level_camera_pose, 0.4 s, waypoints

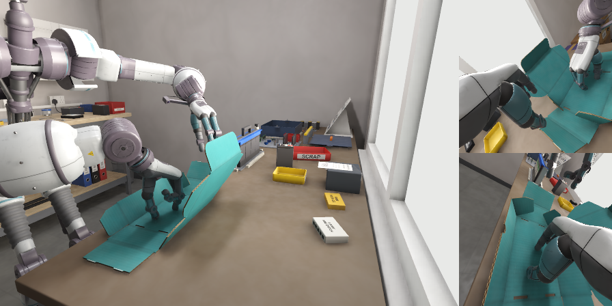R -181 341 670, 1 100 0, 67 -1 74, 28, tips 21 24 152, 22 91 154, 9 54 91. L -77 200 860, 15 96 -22, -53 27 80, 49, tips 21 -16 156, 27 -104 157, 7 -65 138. Base. Camera 364, 0 26 97, 100 0 0
R455585417501600500567499574028t500500500i500500500m500500500 L481550465515596478447527580049t500500500i500500500m500500500 B500500500

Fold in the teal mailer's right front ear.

R454590417500600500567500575029t500500501i500502501m500500499 L481550465515596478447526580085t501529496i495474496m502512457
